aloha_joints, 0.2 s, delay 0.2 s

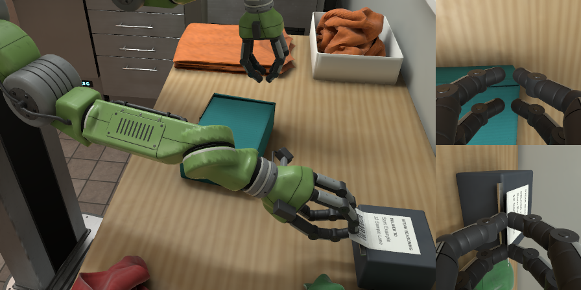R joints 9 15 24 53 39 -39 -23, 778 -235 95, 87 14 -47, 46 7 88, 0, tips 19 -6 145, 18 4 146, -18 4 146, -18 -6 145. L joints -9 -1 59 57 48 -134 -122, 569 126 136, 16 0 -99, 99 -1 16, 7, tips 18 12 146, 18 -11 146, -18 -11 146, -18 11 146. Torso joints 828. Base. Camera 709 -727 613, -22 75 -63, 96 28 0
[-0.156, -0.017, 1.038, 0.988, 0.845, -2.343, -2.137, 0.05, 0.018, 0.012, 0.146, 0.018, -0.011, 0.146, -0.018, -0.011, 0.146, -0.018, 0.011, 0.146, 0.150, 0.255, 0.417, 0.926, 0.680, -0.688, -0.399, 0.00, 0.019, -0.006, 0.145, 0.018, 0.004, 0.146, -0.018, 0.004, 0.146, -0.018, -0.006, 0.145, 0.828, 0.000, 0.000, 0.000]

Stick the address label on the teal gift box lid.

[-0.157, -0.018, 1.039, 0.989, 0.845, -2.344, -2.136, 0.05, 0.018, 0.012, 0.146, 0.018, -0.011, 0.147, -0.018, -0.011, 0.146, -0.018, 0.011, 0.147, 0.130, 0.308, 0.535, 0.888, 0.570, -0.932, -0.148, 0.00, 0.019, 0.018, 0.131, 0.018, -0.032, 0.121, -0.018, -0.030, 0.122, -0.018, 0.027, 0.122, 0.828, 0.000, 0.000, 0.000]
